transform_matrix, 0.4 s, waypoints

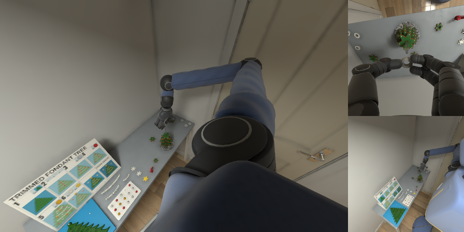R 508 -536 245, 17 -3 -98, 17 98 0, 17, tips 0 -20 158, 15 19 159, -15 20 160. Base. Head -55 43. Camera 101 -79 899, 42 -60 -68, -82 -57 0
matrix: -0.969 0.174 0.175 0.508 0.171 0.985 -0.031 -0.536 -0.177 0.000 -0.984 0.245; gripper: 0.017; thumb: 0.000 -0.020 0.158; index: 0.015 0.019 0.159; middle: -0.015 0.020 0.160
base: 0.000 0.000 0.000
head: -0.966 0.743

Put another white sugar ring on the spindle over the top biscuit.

matrix: -0.969 0.174 0.174 0.495 0.171 0.985 -0.031 -0.533 -0.177 0.000 -0.984 0.227; gripper: 0.002; thumb: 0.000 -0.015 0.156; index: 0.015 0.014 0.157; middle: -0.015 0.015 0.158
